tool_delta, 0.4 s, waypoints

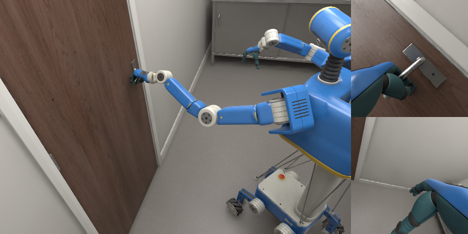R 409 798 1361, 0 100 0, -57 0 82, 96, tips 15 -12 123, 21 106 124, 4 106 125. L -291 777 1194, -59 77 24, 71 64 -29, 0, tips 14 -47 122, 21 -49 125, 4 -45 124. Base. Camera 1760, -5 66 75, 100 7 0

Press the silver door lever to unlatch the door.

R500500500 L500509494500500500500t505473485i497523489m501509495 B500500500
